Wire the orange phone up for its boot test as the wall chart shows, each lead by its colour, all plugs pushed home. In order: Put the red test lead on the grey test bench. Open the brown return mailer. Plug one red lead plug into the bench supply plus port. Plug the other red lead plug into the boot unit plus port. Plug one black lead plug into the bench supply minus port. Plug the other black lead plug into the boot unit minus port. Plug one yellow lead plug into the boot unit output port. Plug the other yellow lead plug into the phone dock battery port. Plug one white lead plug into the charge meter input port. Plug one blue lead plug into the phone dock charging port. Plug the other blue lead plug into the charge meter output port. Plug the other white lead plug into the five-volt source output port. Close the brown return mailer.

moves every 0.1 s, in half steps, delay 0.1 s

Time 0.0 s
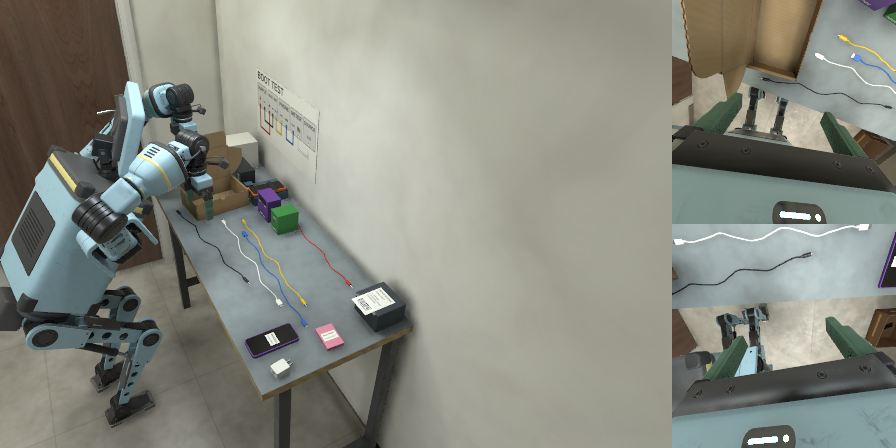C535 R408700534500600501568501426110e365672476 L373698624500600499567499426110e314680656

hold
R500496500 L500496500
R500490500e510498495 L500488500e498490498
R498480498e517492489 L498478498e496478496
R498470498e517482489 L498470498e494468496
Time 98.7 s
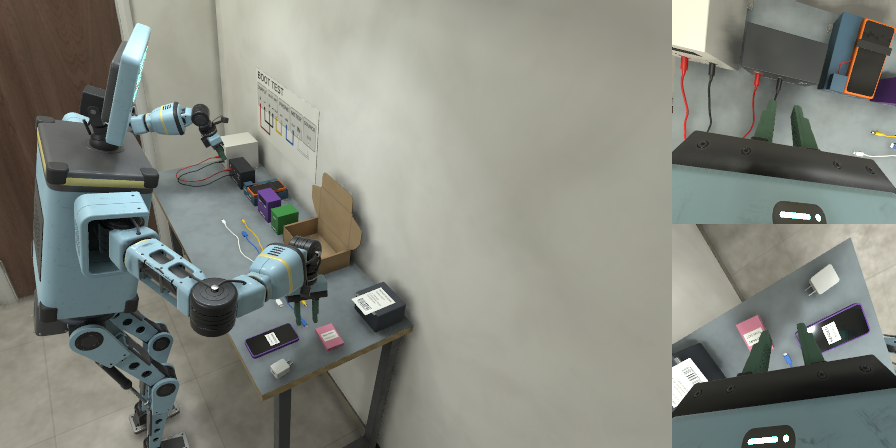C535 R498742466508597475405500469036e451682415 L391733684530593519554500416022e303693650

B504475500
B505472500
B505470500
B506467500
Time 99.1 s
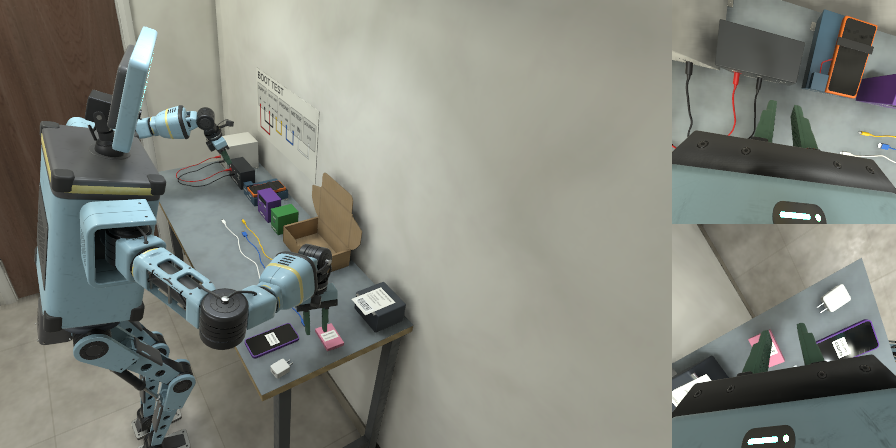C535 R506742457508597476405500469036e460681406 L399733675530593519554500416022e311693641

B506465500
B506463499
B506462499
B506462500
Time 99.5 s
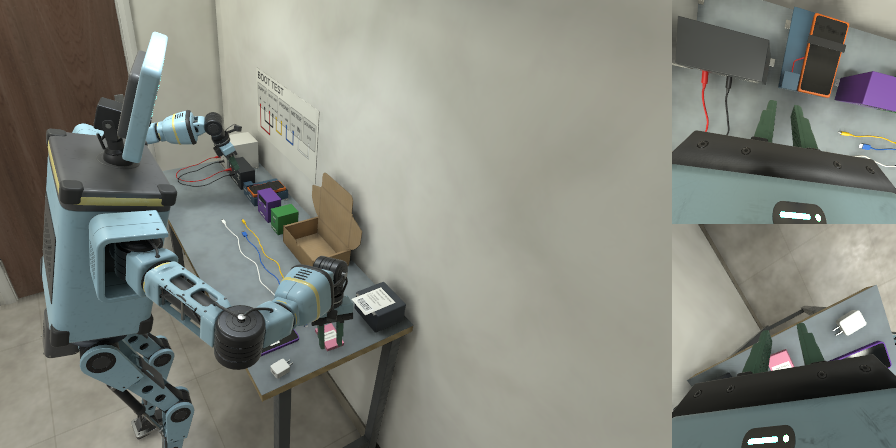C535 R517742445508597475405500469036e470682393 L410733664530593519554500416022e322693629

B506463500
B507463500
L500500500 B507464500
B506466500
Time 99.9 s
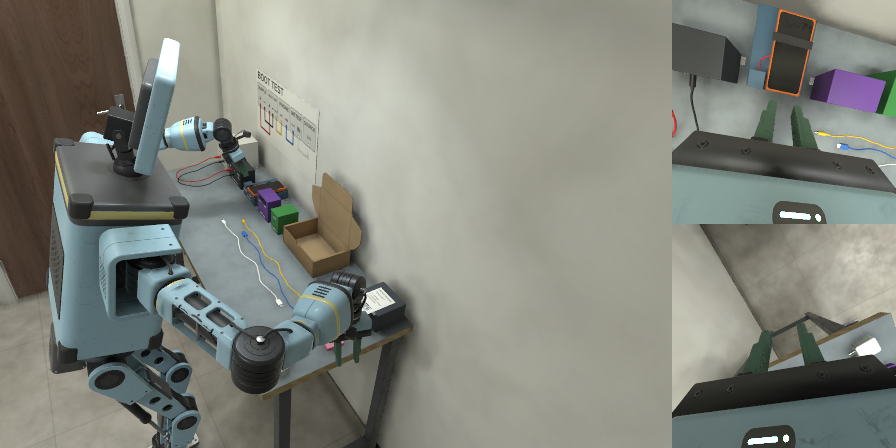C535 R527742435508597476405500469036e479682384 L420733653530593519554500416022e331693620

B505468499
B505470499
B505472500
B504476500
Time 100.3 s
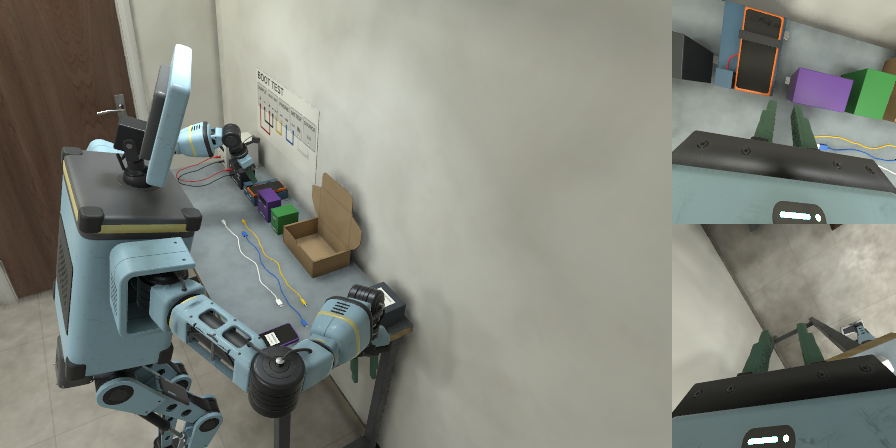C535 R538742422508597476405500470036e491681371 L431733641530593519554500416022e343693607

B503479500
B503483500
B502487500
B501492500
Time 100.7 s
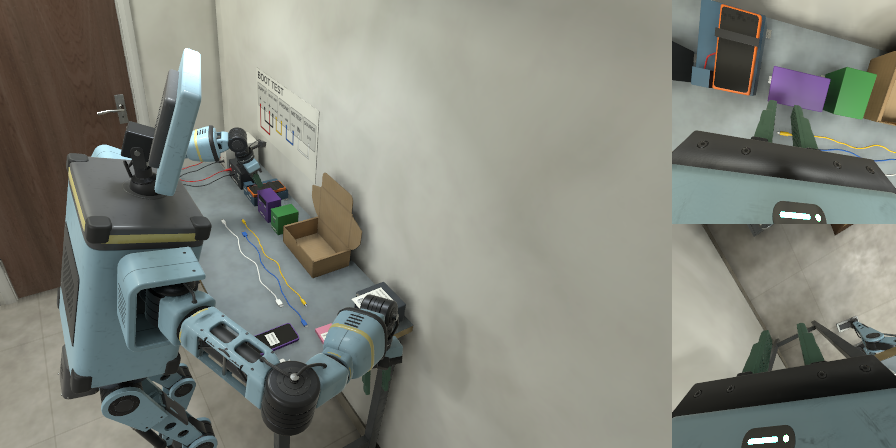C535 R544742416508597476405500469036e496681365 L437733634530593519554500416022e348693602

B501496500
hold
hold
hold
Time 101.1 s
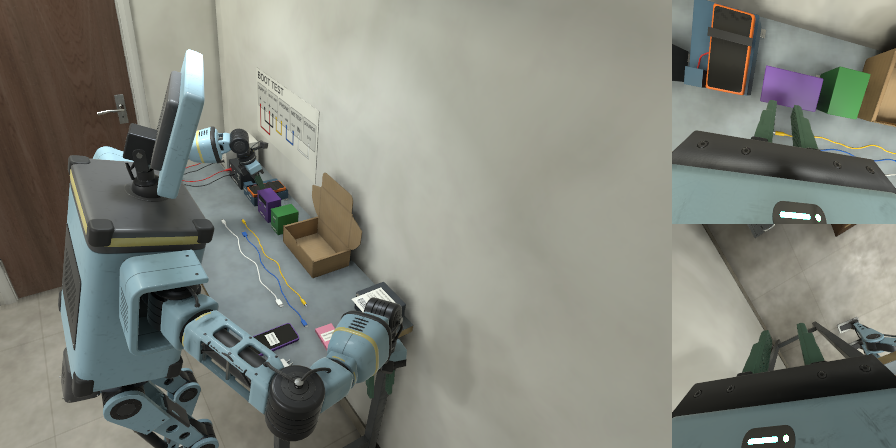C535 R545742415508597476405500469036e497682365 L438733633530593519554500416022e349693601

hold
hold
L496508496500482500500
L491516489500464500500
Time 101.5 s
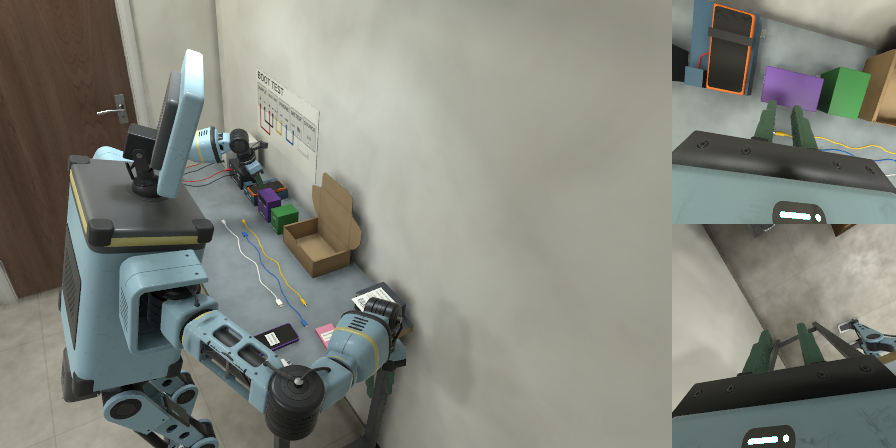C535 R545742415508597475405500469036e497681365 L438733633530593520555500417022e349693601

L487520485500454500500
L485520485500450500500
L485522485500450500500
L485522483498450500500
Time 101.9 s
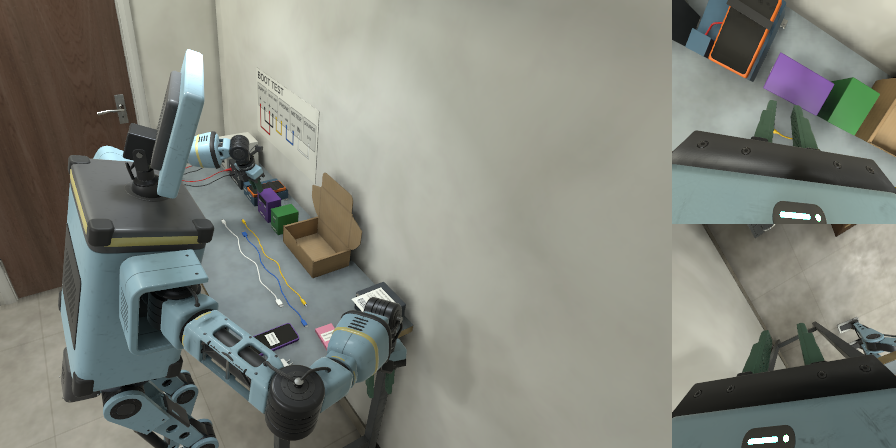C535 R545742415508597475405500469036e497682365 L435737630521593529581500441022e349695600

L485522483498448500500
L485522483498448502500
L485522481500448502500
L485522481500448500500
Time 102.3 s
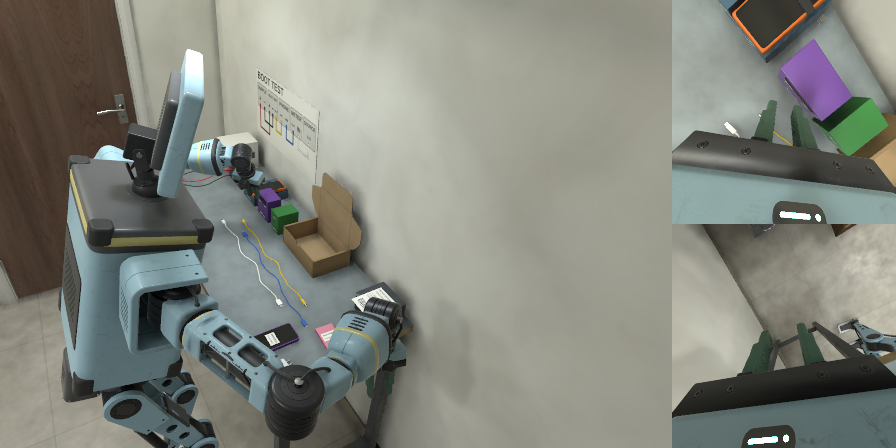C535 R545742415508597475405500469036e497682365 L432742626508594534597500476022e352699600

L483522483500448500500e514512499
L483522481498450500500e516510499
L485522481498450500500
L485526481500448500500
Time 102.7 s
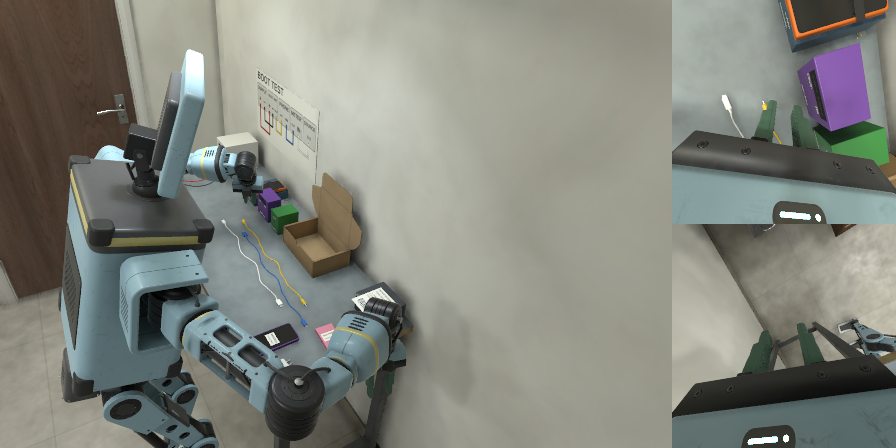C535 R545742415508597475405500469036e497682365 L428747622495594534599500516022e355702599

L485538479500450500500
L485548481498452500500
L489556487498466500500
L494554494500482500500
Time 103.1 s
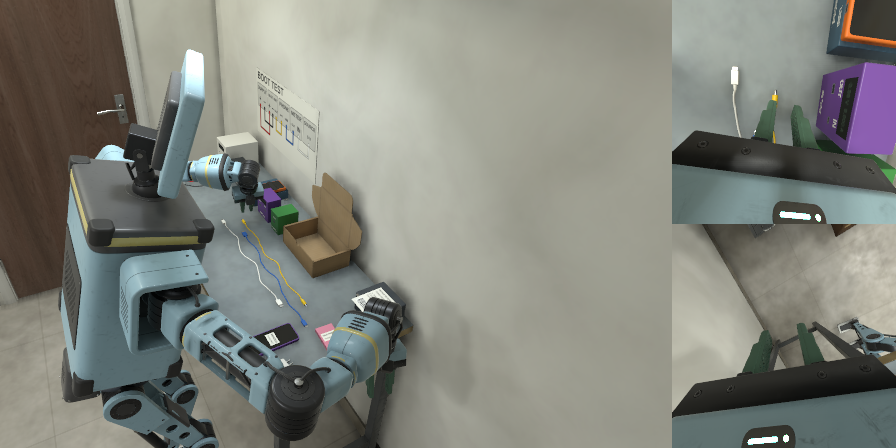C535 R545742415508597475405500469036e497682365 L425756618483594530587500550022e358708597

L498536496
L500512498500498500500
hold
hold
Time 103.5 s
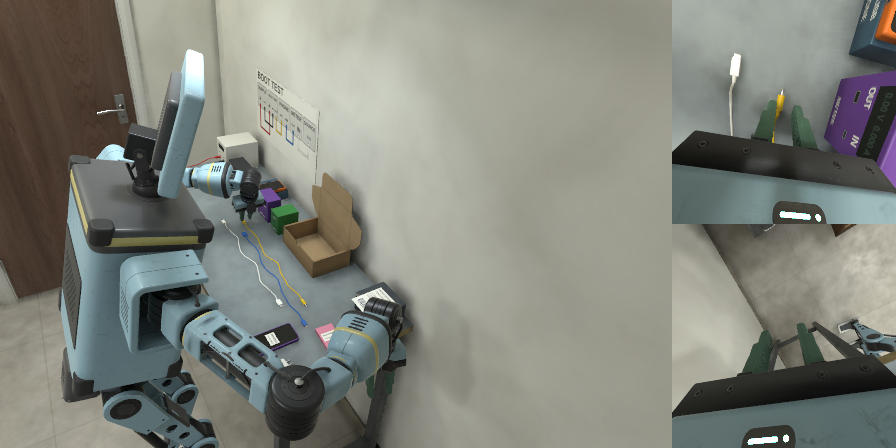C535 R545742415508597475405500469036e497682365 L425762617481594529584500554022e359710596

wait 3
L494508502
L488516503
L488520503
L494520502
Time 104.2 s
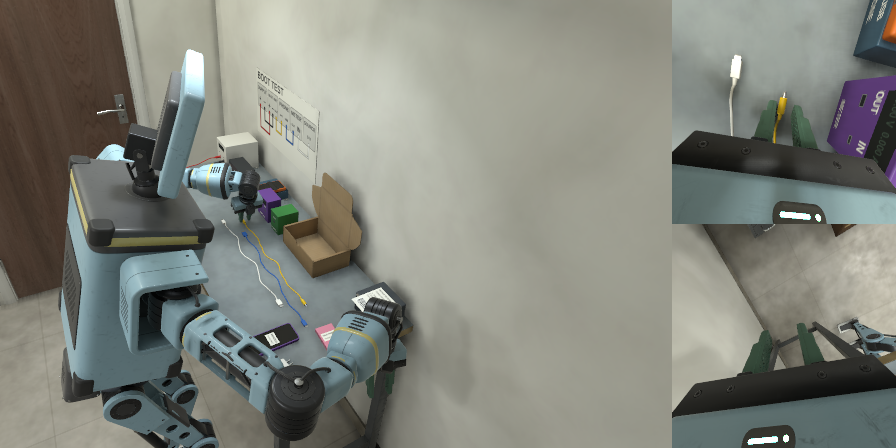C535 R545742415508597475405500469036e497682365 L423765618481594529584500554022e357711596

L498518500
L500514500
L500508500
hold
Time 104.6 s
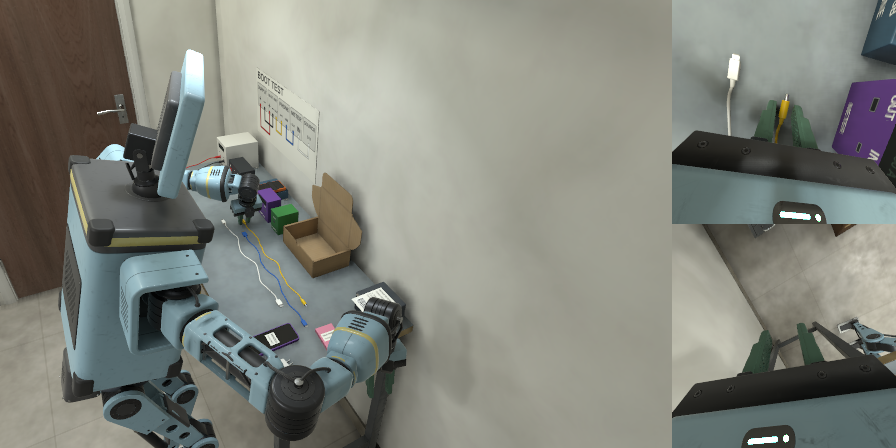C535 R545742415508597476405500469036e497682365 L423767618481594529584500554022e357711596

hold
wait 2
L500504500500500500478
hold
hold
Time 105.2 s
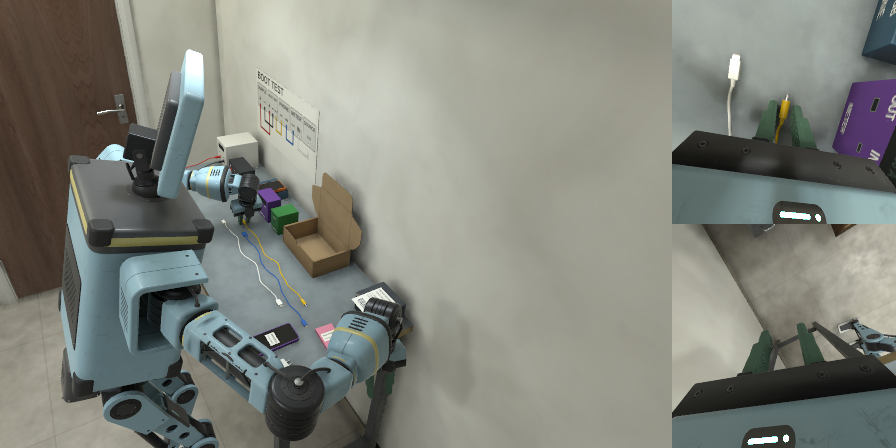C535 R545742415508597476405500469036e497682365 L423767618481594529584500554013e357711596

L500502502
hold
hold
hold
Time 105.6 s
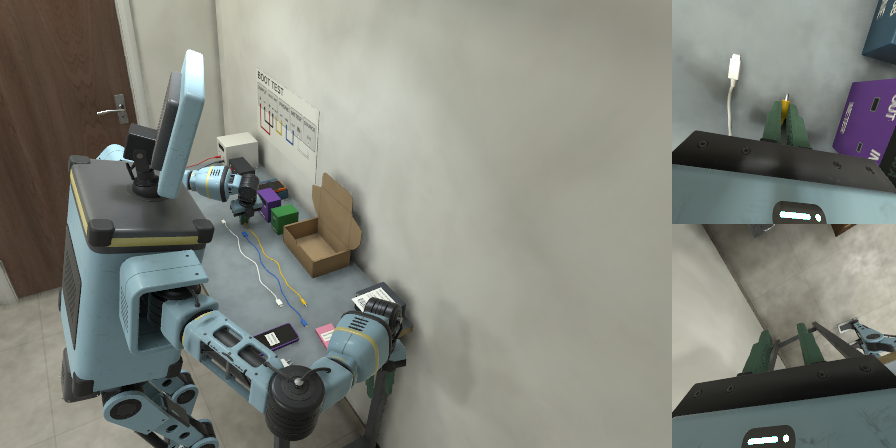C535 R545742415508597475405500469036e497682365 L423767618481594529584500554009e357711596

hold
L498470504500504500500
L495436510500510500500e487466513
L486424525500524500500
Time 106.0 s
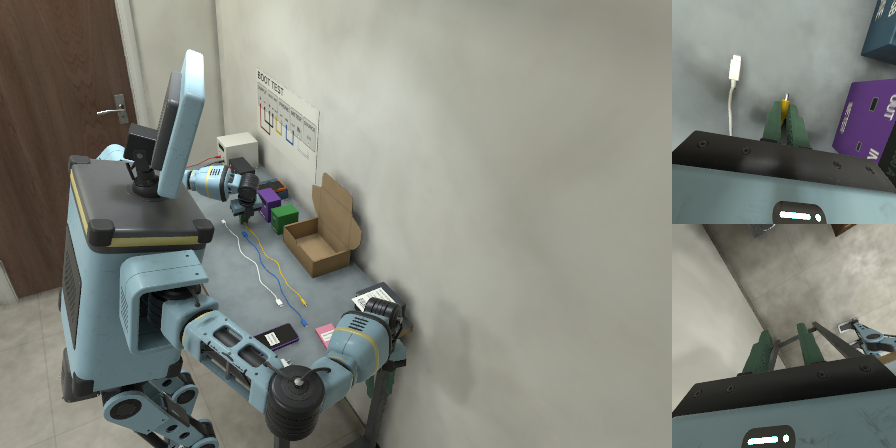C535 R545742415508597475405500469036e497682365 L423765618482594529585500553009e356710596

L478438537500538500500
L475460545500546500500
L475478549500548500500
L473490548500550500500
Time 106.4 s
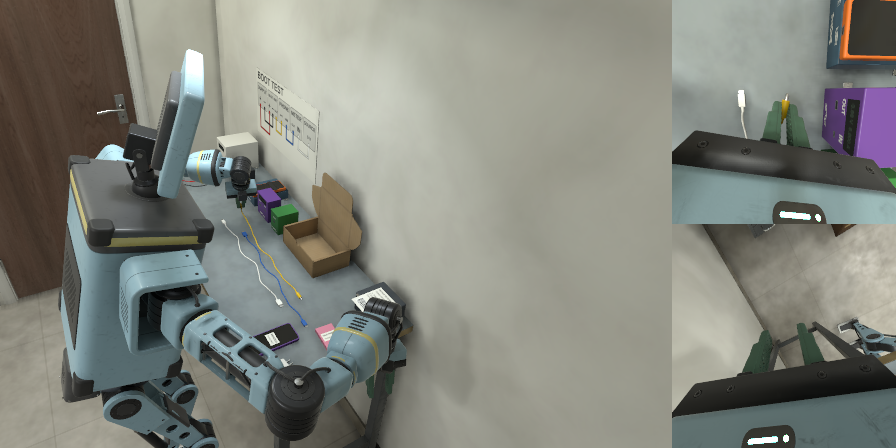C535 R545742415508597476405500469036e497682365 L418751627491594533597500525009e345699599

L473492546500550500500
L473492544500550500500
L473492546500550500500
L473494544500550500500
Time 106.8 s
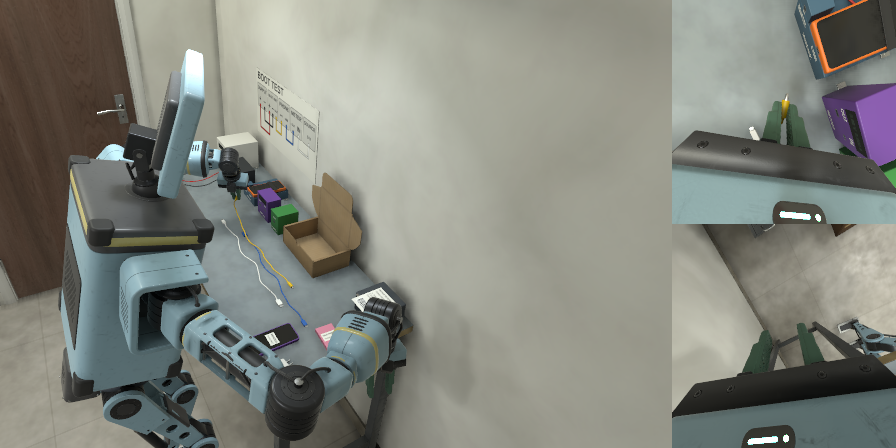C535 R545742415508597476405500469036e497682365 L413750635503594534600500492009e337693598

L473494544500548500500
L473494544500548500500
L473494544500550500500
L473494544500550500500
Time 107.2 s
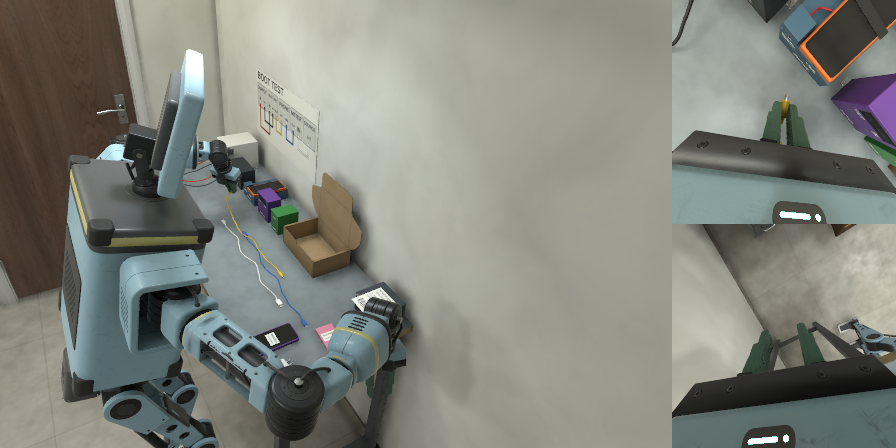C535 R545742415508597476405500469036e497682365 L406748647516594530588500452009e328685596

L477496545500550500500
L485502549502550500500
L495510552502546500500
L513520545500532500500
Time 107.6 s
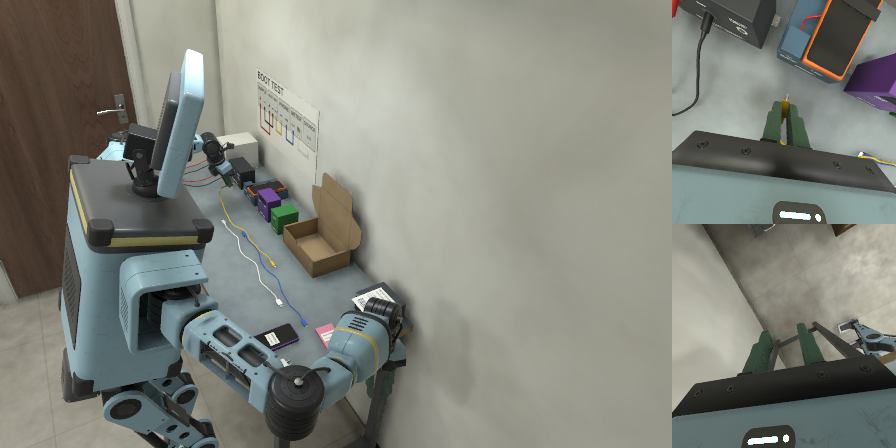C535 R545742415508597476405500469036e497682365 L402747657526594522564500423009e330687597

L526524536500518500500
L523516519502508500500
hold
L500500500
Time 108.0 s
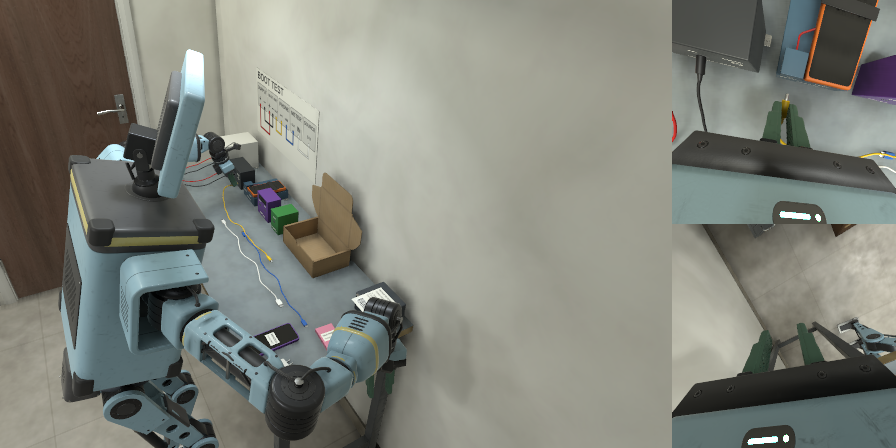C535 R545742415508597475405500469036e497682365 L405751663529594518554500416009e336692598

hold
hold
hold
hold
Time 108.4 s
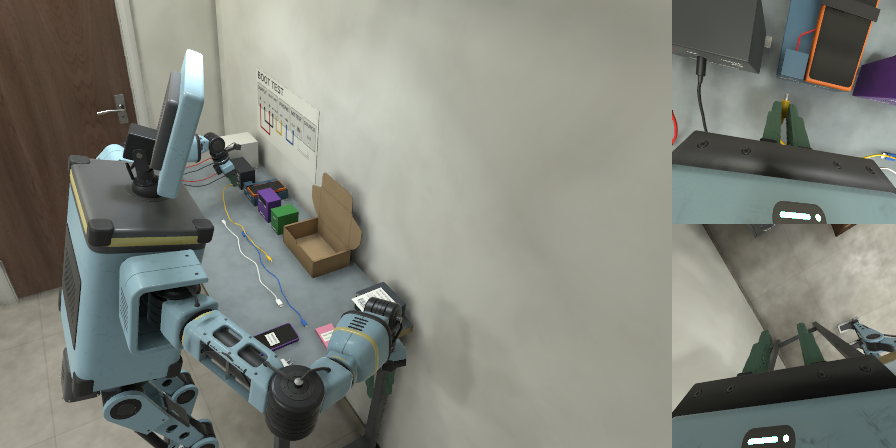C535 R545742415508597475405500469036e497682365 L405751663529594519554500416009e336692598

hold
L489504519
L479510541
L477514549e530510508
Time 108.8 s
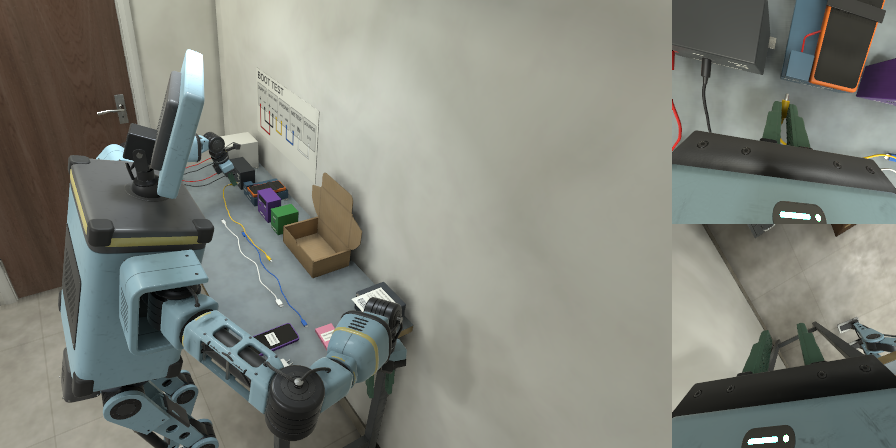C535 R545742415508597476405500469036e497682365 L403752668529594519554500416009e339693598

L477514549500500502500e536508506
L477512549
L481514545
L494512538
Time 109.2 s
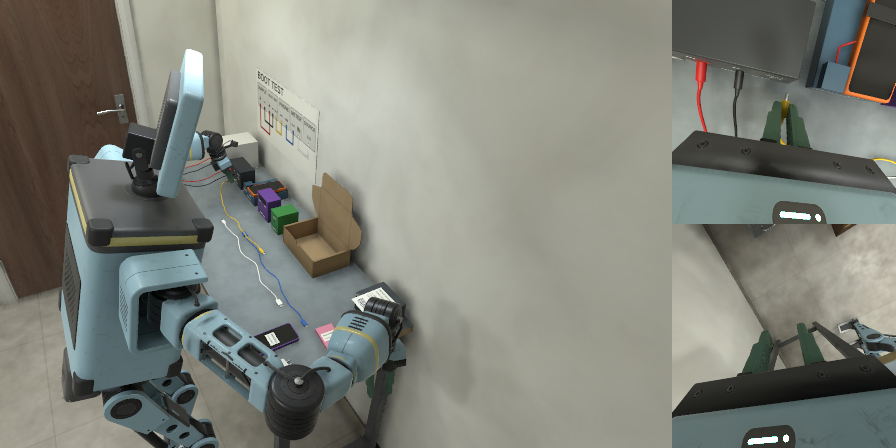C535 R545742415508597475405500469036e497681365 L398755678529594518554500416009e348696600

L506508526
L507504512
hold
L500498502500500500500
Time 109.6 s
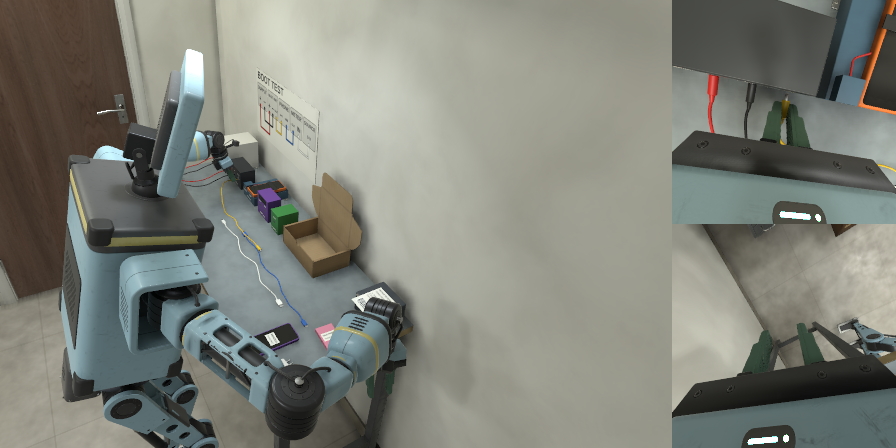C535 R545742415508597475405500469036e497681365 L399756682529594519554500416009e354697601

hold
hold
hold
L502500500
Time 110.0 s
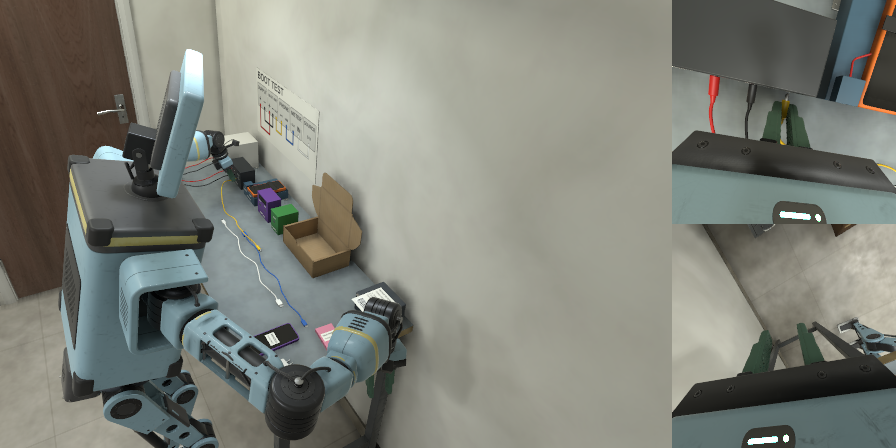C535 R545742415508597475405500469036e497681365 L399756682529594518554500416009e355696601

L506500502
L508500504
L510500507
L510500507
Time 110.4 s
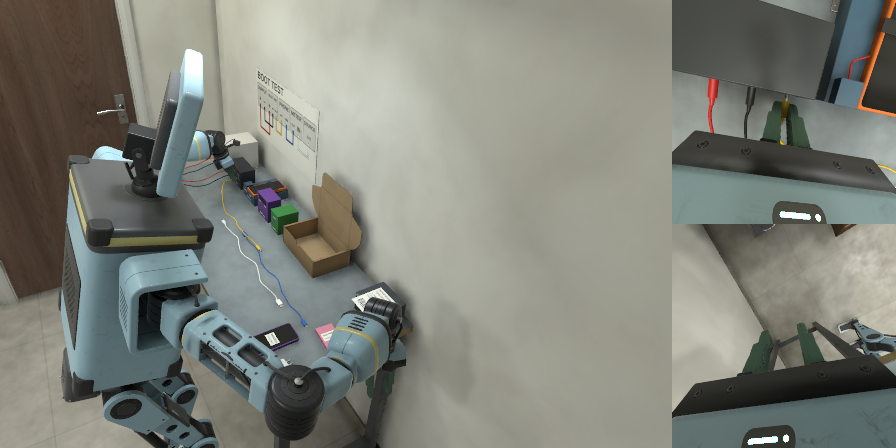C535 R545742415508597476405500469036e497681365 L400756682528594518554500416009e358696601

L511500509
L513500511
L515500511
L517500513
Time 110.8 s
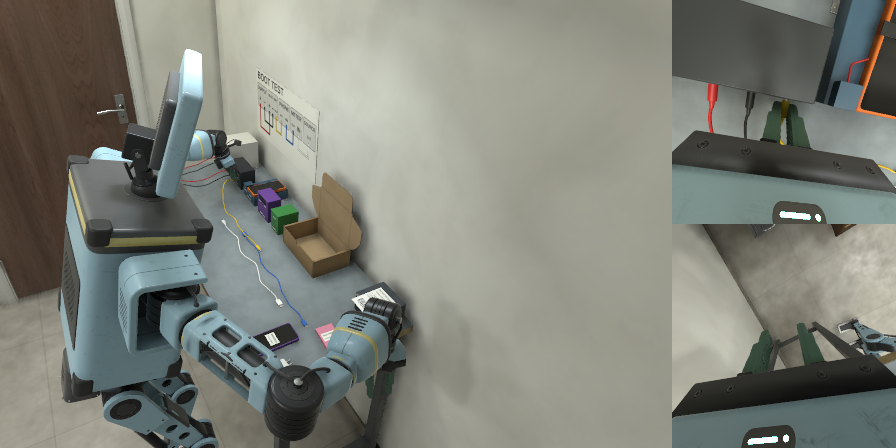C535 R545742415508597476405500469036e497681365 L401756683527595517554499416009e362696601

L521500513
L498502500500500500500
L496502500502500498500
hold
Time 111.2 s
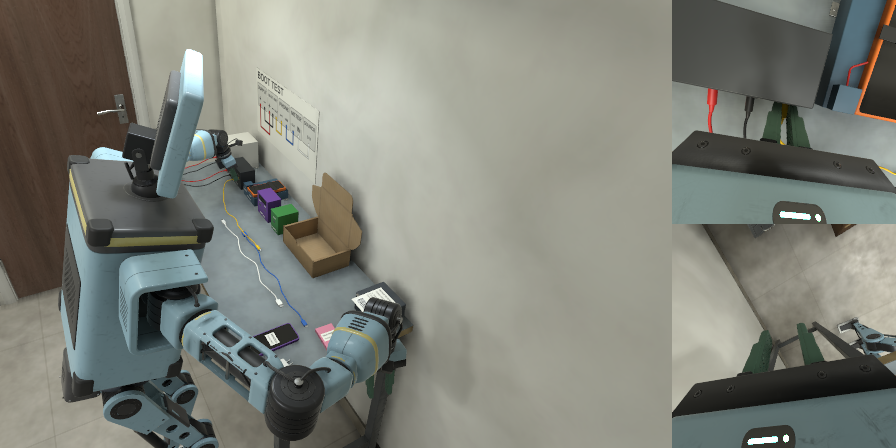C535 R545742415508597476405500470036e497681365 L402756683528594517554499416009e362696601

L498502500
hold
hold
L498500500500500500513
hold
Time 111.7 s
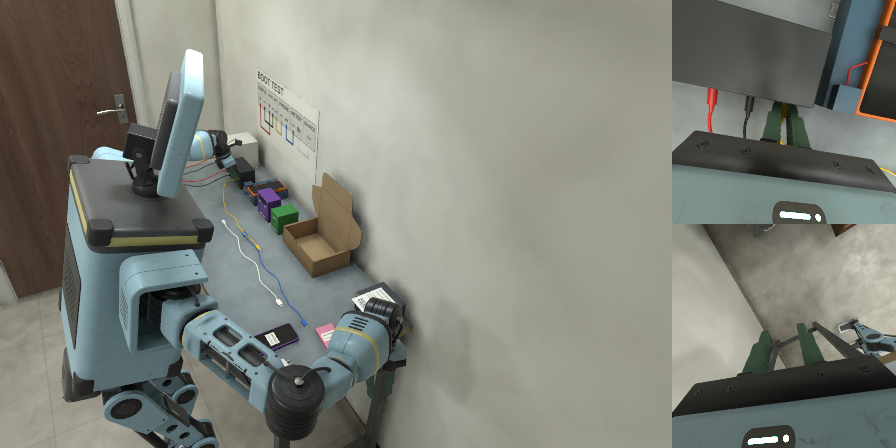C535 R545742415508597475405500470036e497681365 L402756683528594518554500416010e361696601

hold
hold
hold
hold
L503472484502506498500
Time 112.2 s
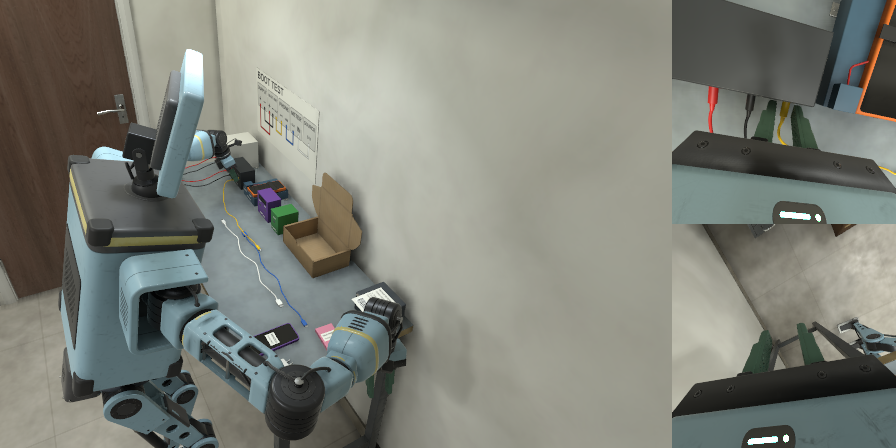C535 R545742415508597475405500469036e497681365 L401756683528594518554500416022e361696601

L506444464502514498500
L516436439500524500500
L531446420498534500500
L540458408500540500500
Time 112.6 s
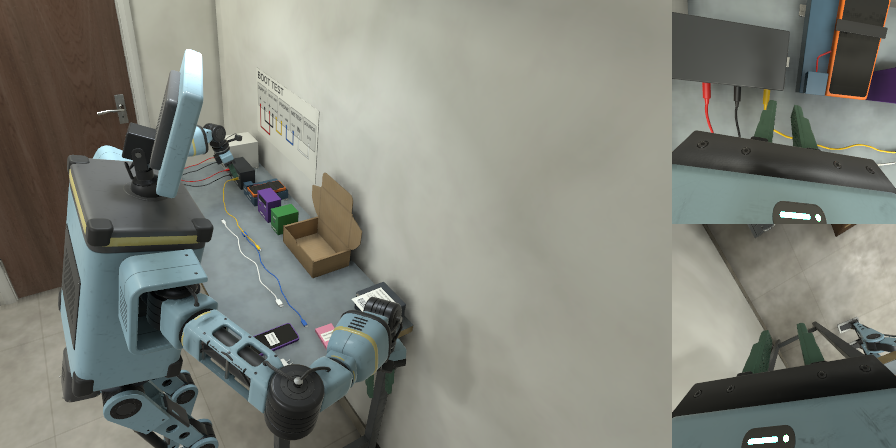C535 R545742415508597476405500470036e497681365 L405744671531594513539500408022e345693600

L542468406500542500500
L542476404498542500500
L542482404498542500500
L542488402498542498500
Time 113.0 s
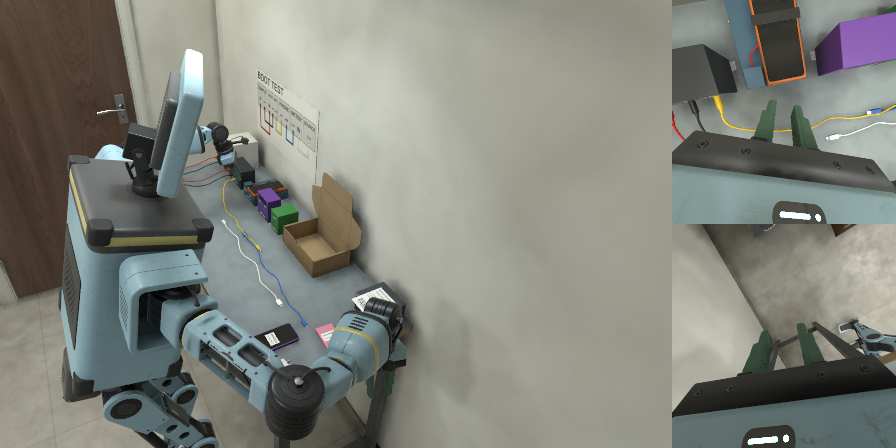C535 R545742415508597475405500470036e497681365 L413739653533594505513501401022e339690599

L542492400498542498500e490490499
L542498400500540500500
L544498400500542500500
L542498404498540500500
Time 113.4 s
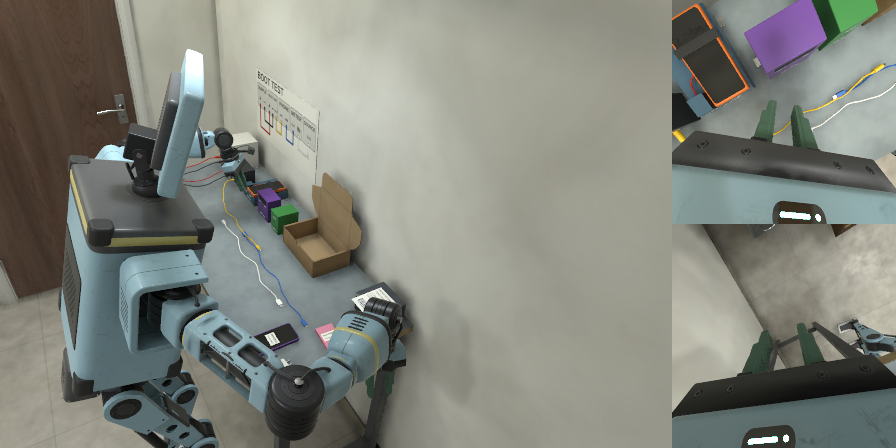C535 R545742415508597475405500469036e497682365 L424738629533594493478501403022e337690599

L542502402498540500500
L542506402500542498500
L542510402500542498500
L540518406500540500500
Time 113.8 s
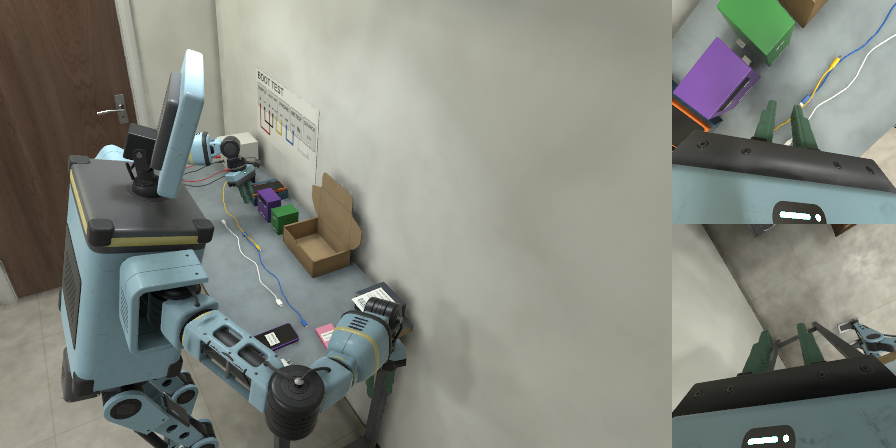C535 R545742415508597475405500469036e497682365 L432739610530594485452501412022e341693599

L540528408498542500500
L537538412498540500500
L535544414500538500500e546532497
L531554422500536500500
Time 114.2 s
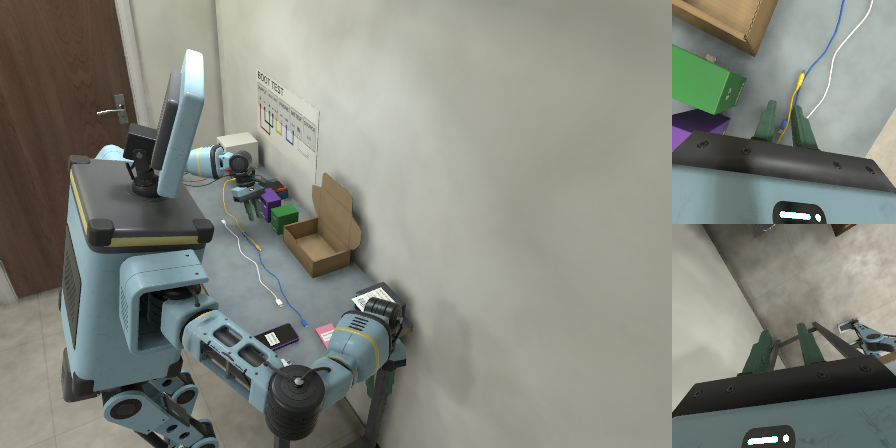C535 R545742415508597475405500469036e497682365 L442747588523594475425500434022e353702599

L526564435500530500500
L517566459500520500500
L509556481500510498500
L502534492
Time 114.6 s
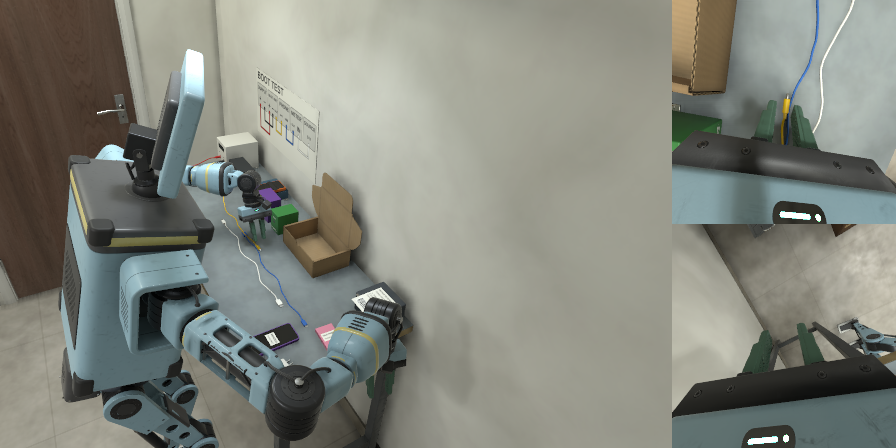C535 R545742415508597475405500469036e497681365 L446761578519594472415501447022e359709597

L500510498500500500500
L500500500
hold
hold
hold
